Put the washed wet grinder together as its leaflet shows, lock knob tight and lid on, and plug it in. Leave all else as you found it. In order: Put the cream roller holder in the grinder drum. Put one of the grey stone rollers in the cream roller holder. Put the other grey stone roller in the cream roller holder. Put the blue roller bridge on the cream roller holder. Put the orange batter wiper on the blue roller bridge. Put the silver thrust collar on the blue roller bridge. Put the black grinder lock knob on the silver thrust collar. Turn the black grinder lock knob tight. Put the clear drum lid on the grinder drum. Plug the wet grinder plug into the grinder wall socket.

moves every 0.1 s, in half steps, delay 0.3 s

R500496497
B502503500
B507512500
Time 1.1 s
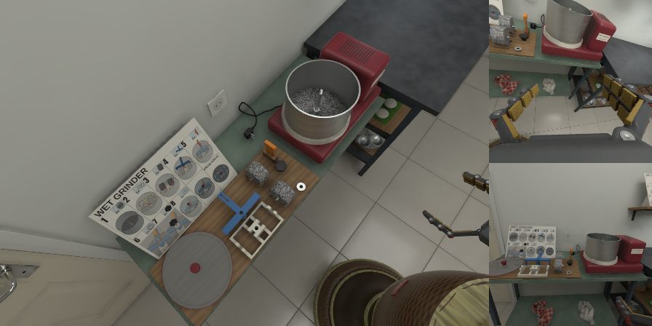C566 R625687305459549577572466560132e652548250

B515525500
R492498496 B523537500
B528546500
B532552500
B534556499
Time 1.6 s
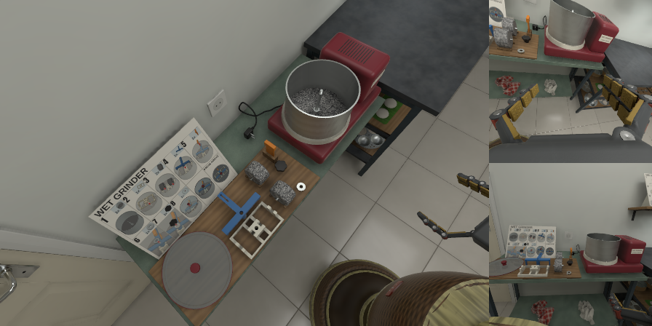C566 R618686304458549577572467560132e646548249

B534555499
B531551500
B527544500
B521535500
B514523500
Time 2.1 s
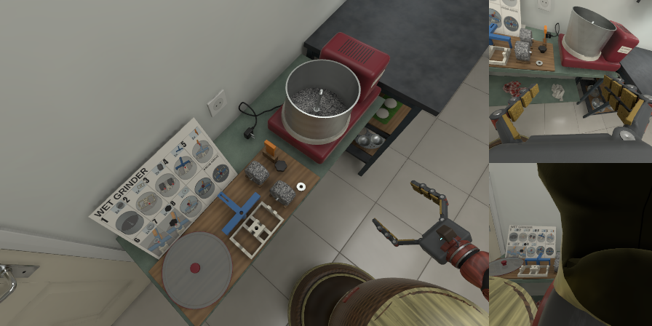C566 R587687299459549577572466560132e617548245

hold
hold
R506498501
hold
hold
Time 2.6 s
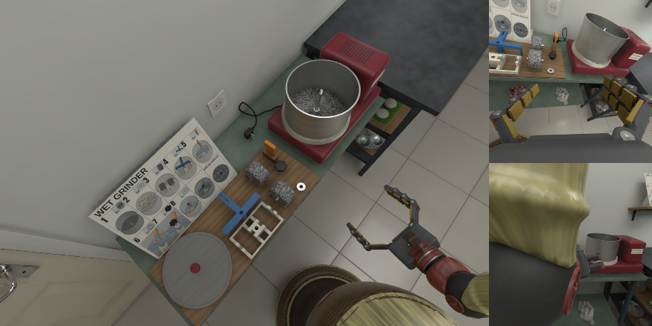C566 R572687297459549577572466560132e600548242

R488492496499496496460
R481488494499490491460
R459488490496478483460
R435494487493470476500
R416502486491462470460
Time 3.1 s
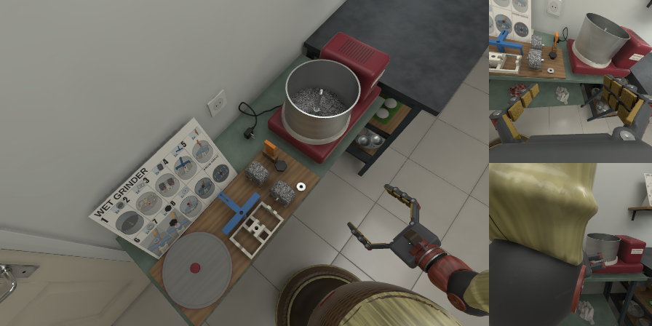C566 R572686297459550576571465561132e599548243

R407508483489458466460
R407512483489456466460
R408514481489456466460
R410516480489458466463
R410516483489458466500
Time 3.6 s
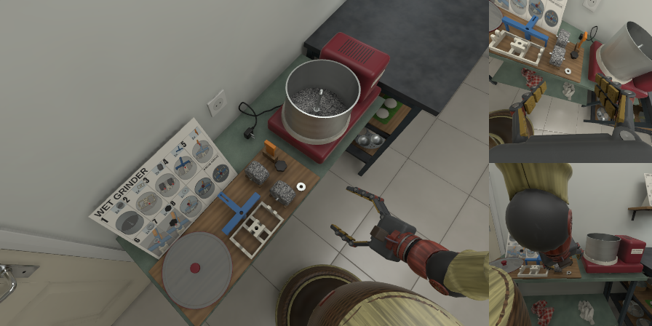C566 R553687295453566558541458581101e583539240

R410518483489456466500
R411520485490456468500
R412520486490456468500
R415520484490458468500
R428518488490464473500
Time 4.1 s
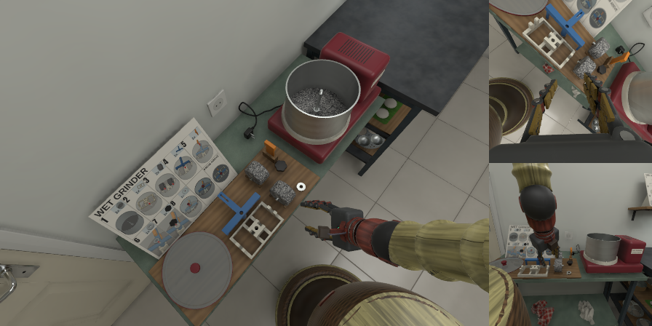C566 R530692291459585534495461592060e565534238

R439518489492470479500
R448516493493472480500
R460510492494478485500e440504540
R472506495496486491500
R482504496498490494500
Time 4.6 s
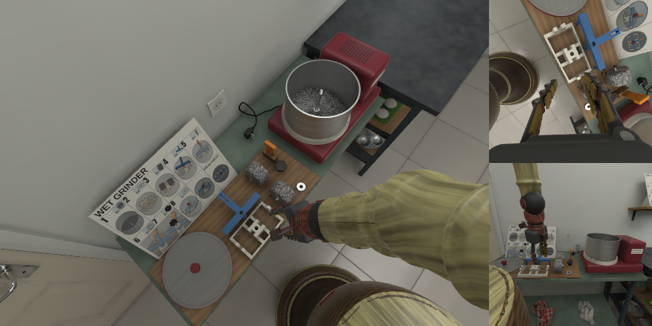C566 R510698289474595515459475587060e546532248

R487504495498490494500
R483504497498490494500
R482504498497492495500
R483506497497492495500
R485506496498492494500
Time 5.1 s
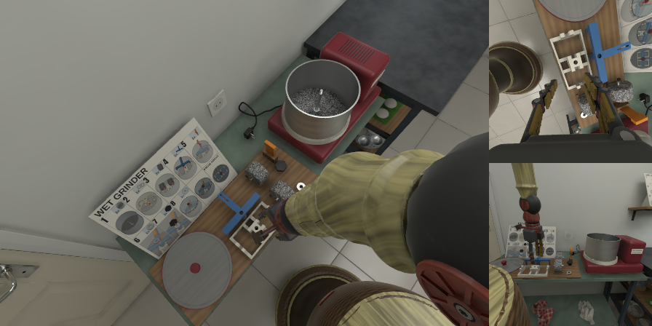C566 R504700287481598510446482582060e534532254

R484506494498490494500
R482504496498490494500
R479508495497490492500
R478510496496488491500
R478510496497488490500
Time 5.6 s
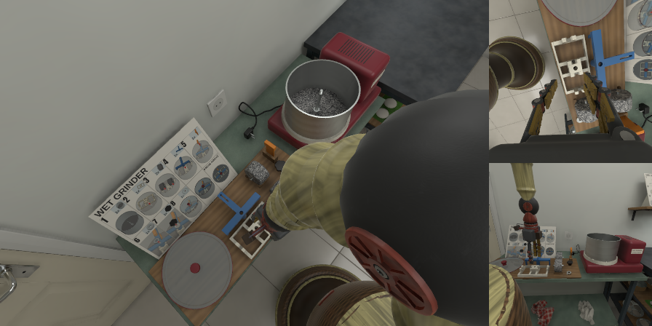C566 R499702287486599506439486578060e527532259

R480510497497488490500
R479510495497488490500
R480512497496488491500
R483514497496488491500
R490512500498490494500
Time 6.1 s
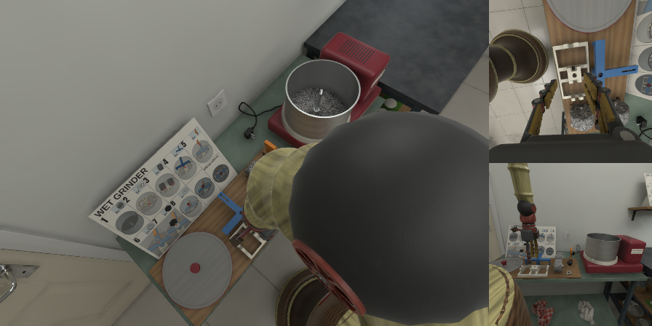C566 R493705286494600502430494572060e520536259

hold
hold
R503496498500500500500
R502496499
hold
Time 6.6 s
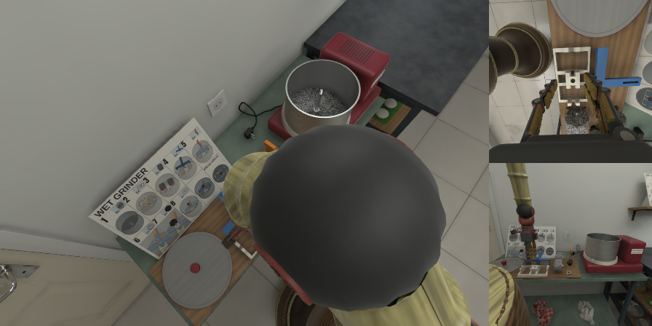C566 R489708286500600500425500566060e514540259

hold
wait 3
R504496499
R504494499
hold
hold
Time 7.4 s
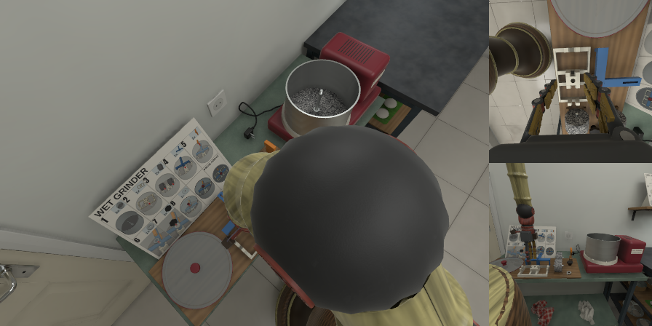C566 R489708286500600500425500566060e514540259

hold
R505502507
R506510515
R507528520
R505544518
R504554509
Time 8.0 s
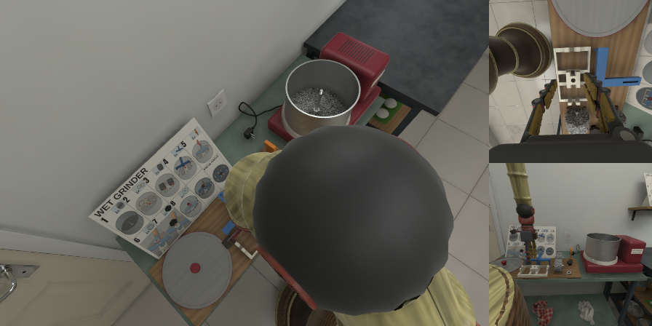C566 R490708286500600500425500566060e514540259

R504550502
R502538499
R503524498
R503512498
R503502500
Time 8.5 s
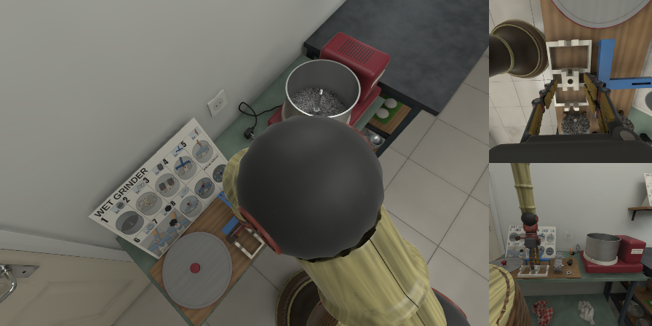C566 R490719289501600500425501566060e510549267

hold
hold
hold
R502496499501500502470
hold
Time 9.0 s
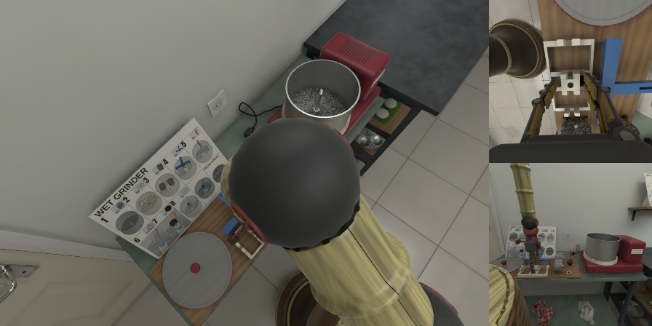C566 R491722289500600500425500566060e508552269

hold
hold
hold
hold
hold
hold
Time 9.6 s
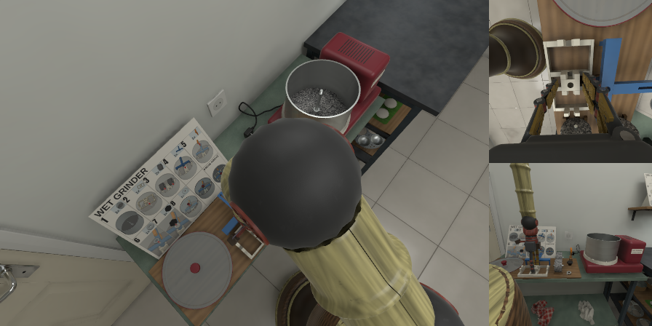C566 R490722289500600500425500566051e508551269

hold
hold
hold
hold
R503486500
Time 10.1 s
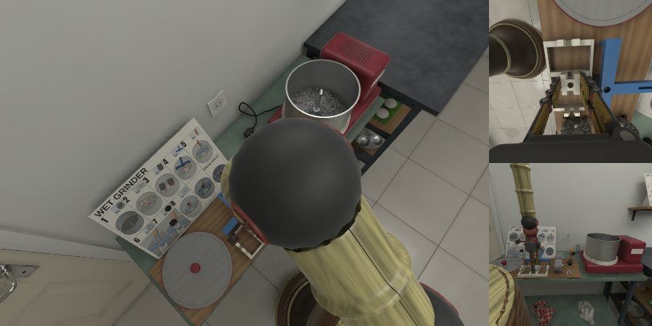C566 R490722289500600500425500566040e508551269

R503470500
R504446502
R506426501
R507404510
R513394518
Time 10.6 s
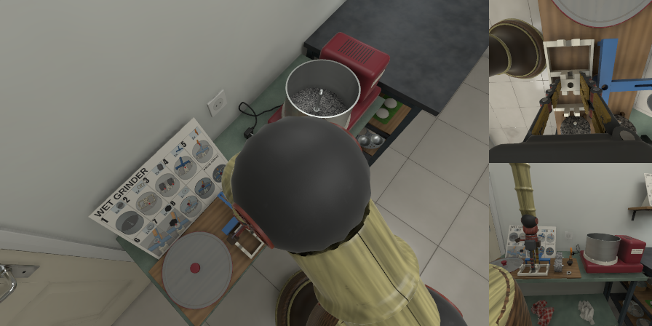C566 R490720289500600501425499566040e509549268

R519392531
R524396541
R528404554
R535410563
R539420573
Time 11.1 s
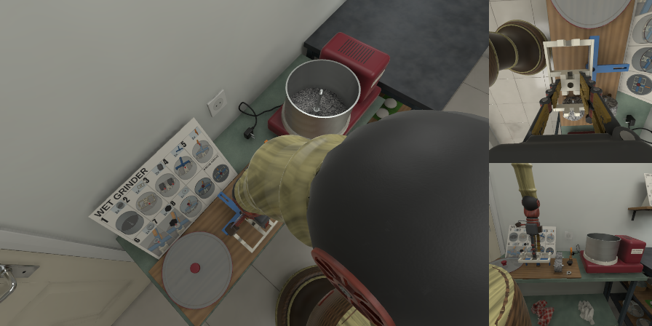C566 R493698292499600501425499566040e522534257

R543426578
R546436583
R547440587
R551448589
R552454591
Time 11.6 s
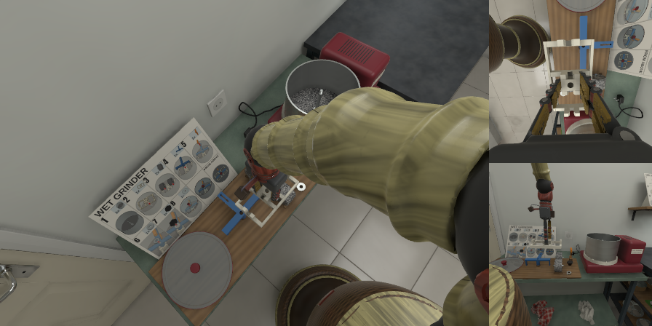C566 R502675310499600500425499566040e537525253

R551462593
R551466596
R553472595
R553474595
R553480595
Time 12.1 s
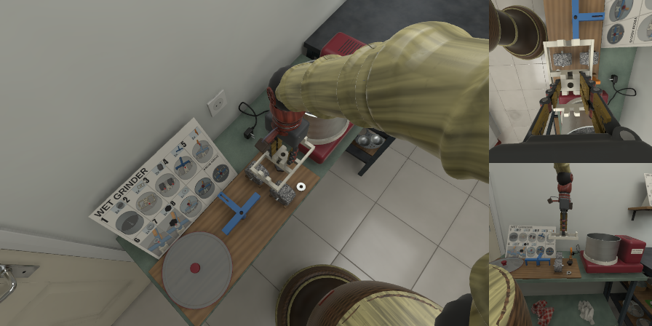C566 R515664333499600500425500566040e545525258

R553482595
R553486595
R553490595
R553494595
R553496595
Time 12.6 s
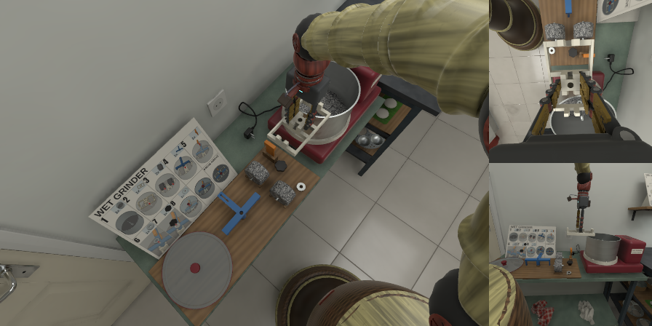C566 R528659358499600499425500566040e550532270

R553498595
R551504593
R547510587
R540514574
R529514551
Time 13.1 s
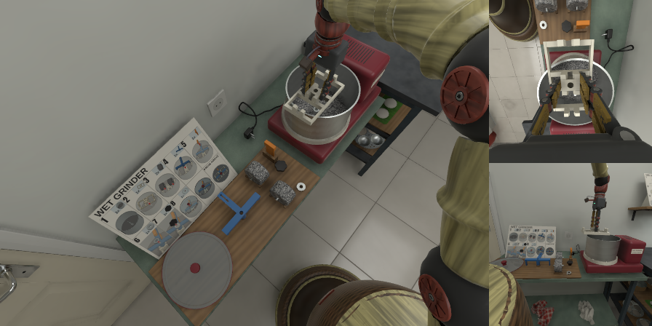C566 R542659382500600499425500566040e555545285

R515512528
R506506508
hold
hold
hold
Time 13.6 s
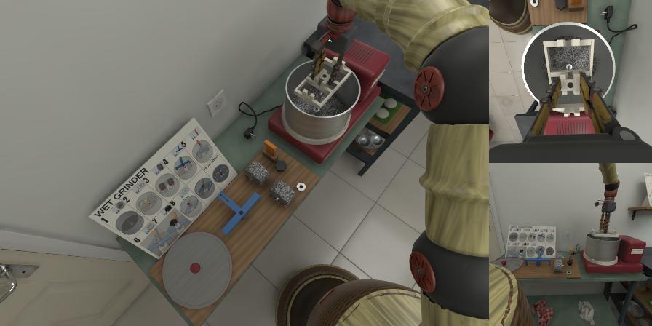C566 R550664397500600500425500566040e559559297

hold
hold
hold
R497494495
R495492493
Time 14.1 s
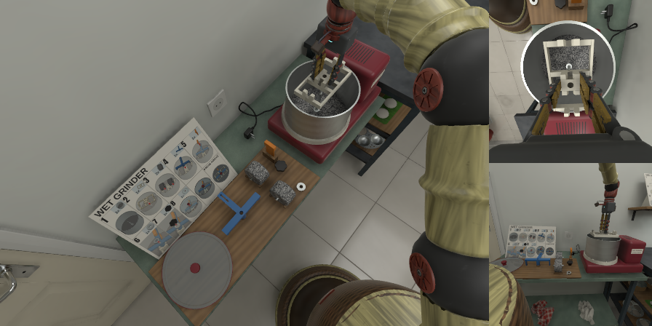C566 R550664397500600500425500566040e559559297

hold
hold
hold
R501504492
R504514488
R502524486
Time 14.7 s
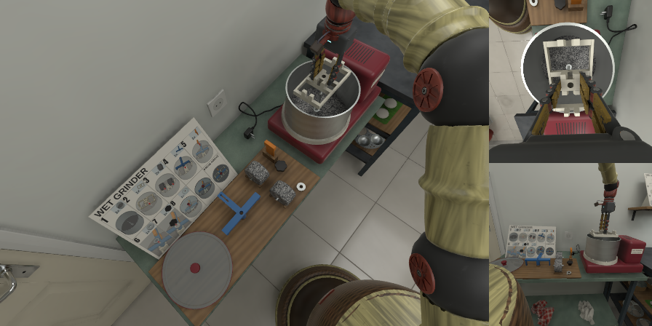C566 R549664397500600500425500566040e559559297

R501524492
R500530493
R499534496
R499550496
R499566496
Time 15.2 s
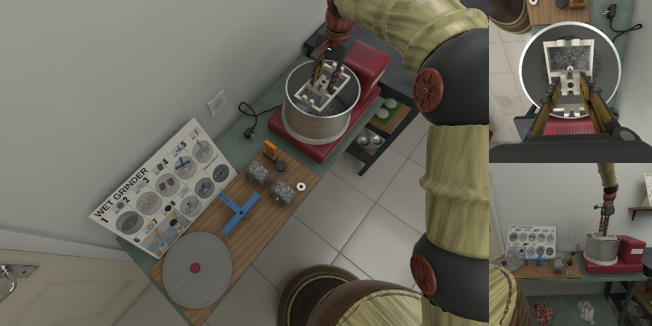C566 R550669395500600500425500566040e559559297

R499582496
R499578496
R499562496
R499544496501500502500
R499530496
